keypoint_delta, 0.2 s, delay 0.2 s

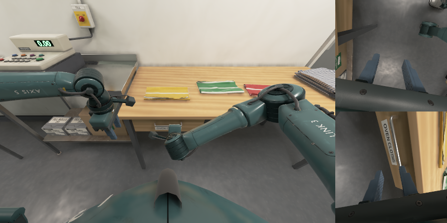R 27 462 335, 0 69 73, 0 -73 69, 32. L -199 359 276, -1 100 4, 0 4 -100, 45. Base. Head 0 43. Camera 1282, 0 68 73, 100 0 0

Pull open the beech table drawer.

R485566541499460546500445526 L490495534501502509501497509 B500500500
